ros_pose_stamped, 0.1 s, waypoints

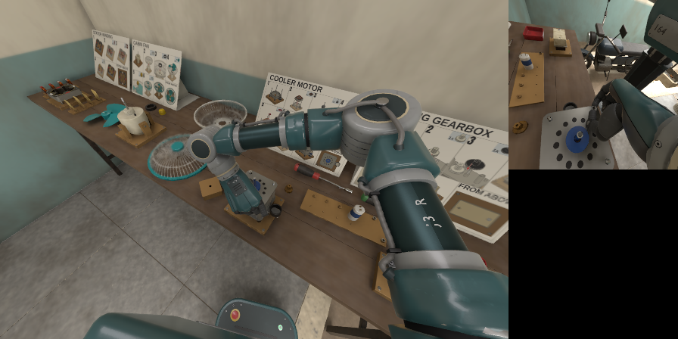R 373 49 117, 21 -30 -93, -80 -59 1, 0, tips 18 36 106, 19 56 107, 6 45 63, -10 43 56, -22 42 51. Base. Camera 129 15 560, 63 13 -76, 20 -98 0
pose: {position: {x: 0.3729, y: 0.0488, z: 0.1166}, orientation: {x: 0.877, y: -0.442, z: 0.166, w: 0.087}}
gripper: {position: 0.0000}
thumb: {thumb_x: 0.0181, thumb_y: 0.0361, thumb_z: 0.1057}
index: {index_x: 0.0187, index_y: 0.0562, index_z: 0.1071}
middle: {middle_x: 0.0063, middle_y: 0.0447, middle_z: 0.0631}
ring: {ring_x: -0.0099, ring_y: 0.0428, ring_z: 0.0558}
little: {little_x: -0.0219, little_y: 0.0419, little_z: 0.0511}
base: {forward: 0.0000, left: 0.0000, turn_left: 0.000}

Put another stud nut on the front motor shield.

pose: {position: {x: 0.3722, y: 0.0498, z: 0.1167}, orientation: {x: 0.878, y: -0.443, z: 0.162, w: 0.086}}
gripper: {position: 0.0005}
thumb: {thumb_x: 0.0184, thumb_y: 0.0414, thumb_z: 0.1033}
index: {index_x: 0.0198, index_y: 0.0492, index_z: 0.1036}
middle: {middle_x: 0.0063, middle_y: 0.0448, middle_z: 0.0632}
ring: {ring_x: -0.0100, ring_y: 0.0429, ring_z: 0.0554}
little: {little_x: -0.0215, little_y: 0.0419, little_z: 0.0512}
base: {forward: 0.0000, left: -0.0002, turn_left: 0.000}
